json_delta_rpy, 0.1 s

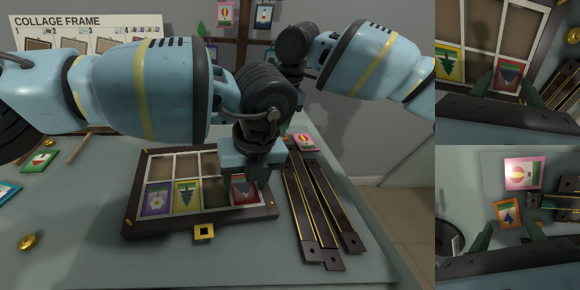R 634 -218 60, 0 0 -100, -99 -15 0, 66. L 453 -90 48, 0 1 -100, 1 -100 -1, 63. Base. Camera 252 -9 371, 71 -8 -70, -11 -99 0

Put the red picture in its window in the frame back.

{"left": {"rotation": {"roll": 0.0, "pitch": 0.0, "yaw": -0.2}, "grip": 0.62}}
